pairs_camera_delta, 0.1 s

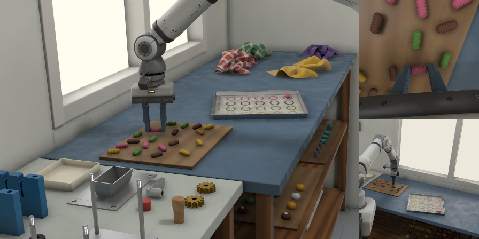R -66 21 1537, 5 96 29, -99 2 12, 32. Base. Camera 490, -5 -96 -29

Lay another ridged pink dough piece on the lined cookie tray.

position x=+14 y=-28 z=+5 rotation rx=+0.2 ry=+3.8 rz=+1.1 grip=-1 | base forward=+0 left=+0 turn_left=+0.0
